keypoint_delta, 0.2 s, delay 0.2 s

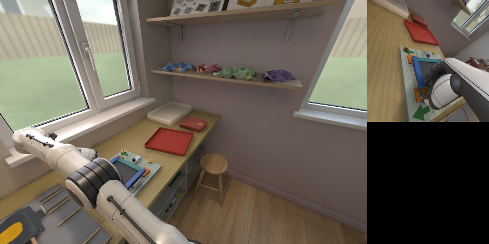R -474 587 511, 1 100 0, 94 -1 35, 29, tips 21 41 176, 34 91 178, 9 92 178, -14 57 94, -31 56 84. Base. Camera 1452, 0 49 87, 100 0 0

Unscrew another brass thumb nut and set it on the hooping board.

R500500499507500501493500497t500500500i500492500m500490500r500500499l500500500 B500500500
